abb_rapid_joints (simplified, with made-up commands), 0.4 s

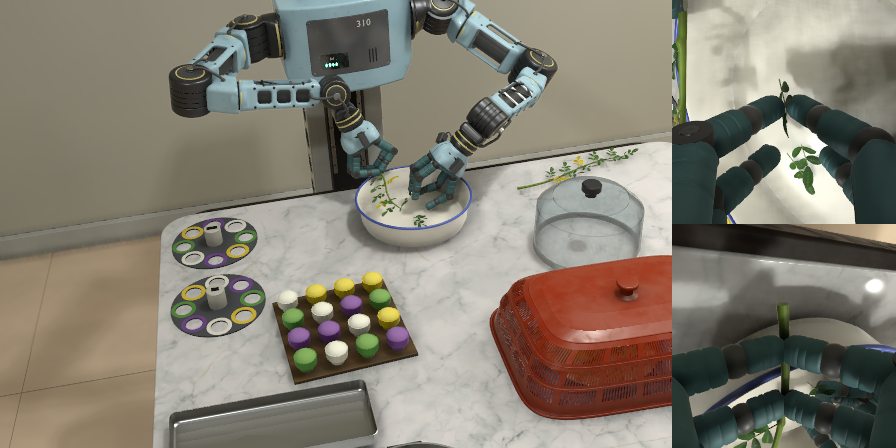R joints 90 38 -98 126 73 -61 -7, 386 0 815, 20 37 -91, -19 92 33, 0, tips 19 -6 109, 19 6 109, -19 6 109, -19 -6 109. L joints 49 45 -55 100 97 -67 -50, 476 65 808, 0 -71 -71, 0 71 -71, 1, tips 19 9 132, 19 -8 130, -19 -10 131, -19 32 131. Torso joints 569. Base. Camera 1951 -305 1786, -82 10 -57, 18 98 -9
T_ROB_R: MoveAbsJ [90.3,37.7,-98.5,125.9,72.9,-61.5,-6.7], v10, fine, tool0;
T_ROB_R: g_MoveTo 0.0;
T_ROB_R: Set_thumb [18.6,-6.0,108.9];
T_ROB_R: Set_index [18.6,6.3,108.8];
T_ROB_R: Set_middle [-18.6,5.9,109.0];
T_ROB_R: Set_ring [-18.6,-6.1,109.0];
T_ROB_L: MoveAbsJ [49.4,45.3,-54.7,100.4,96.7,-66.9,-50.2], v10, fine, tool0;
T_ROB_L: g_MoveTo 0.5;
T_ROB_L: Set_thumb [18.6,9.1,132.3];
T_ROB_L: Set_index [18.6,-7.6,130.4];
T_ROB_L: Set_middle [-18.6,-9.9,131.0];
T_ROB_L: Set_ring [-18.6,32.3,131.2];
Set_torso [569.2];
Set_base [0.0,0.0,0.0];

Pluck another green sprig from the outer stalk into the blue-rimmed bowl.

T_ROB_R: MoveAbsJ [90.1,37.6,-98.6,125.6,72.8,-61.3,-6.7], v10, fine, tool0;
T_ROB_R: g_MoveTo 0.3;
T_ROB_R: Set_thumb [18.6,0.1,104.8];
T_ROB_R: Set_index [18.6,-5.6,97.9];
T_ROB_R: Set_middle [-18.6,-4.1,101.5];
T_ROB_R: Set_ring [-18.6,3.9,101.5];
T_ROB_L: MoveAbsJ [49.4,45.3,-54.7,100.5,96.8,-66.9,-50.1], v10, fine, tool0;
T_ROB_L: g_MoveTo 6.3;
T_ROB_L: Set_thumb [18.6,12.6,132.1];
T_ROB_L: Set_index [18.6,-11.5,129.9];
T_ROB_L: Set_middle [-18.6,-13.9,131.0];
T_ROB_L: Set_ring [-18.6,36.4,131.2];
